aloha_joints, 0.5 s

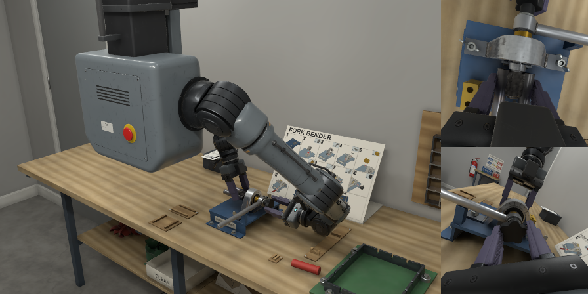R joints 37 31 -68 54 -44 62 154, 465 -82 87, 0 100 1, 83 0 56, 40. L joints 66 32 -92 91 -56 -8 53, 462 57 90, 0 -37 -93, -100 0 0, 59. Torso joints 568. Base. Camera -702 -908 818, 70 63 -34, 67 -75 -3
[1.159, 0.552, -1.613, 1.592, -0.986, -0.136, 0.924, 0.63, 0.648, 0.536, -1.184, 0.936, -0.774, 1.090, 2.685, 0.43, 0.568, 0.000, 0.000, 0.000]

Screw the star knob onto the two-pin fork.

[1.159, 0.557, -1.611, 1.591, -0.980, -0.127, 0.911, 0.50, 0.674, 0.382, -0.987, 0.630, -1.277, 1.011, 2.985, 0.31, 0.569, 0.000, 0.000, 0.000]
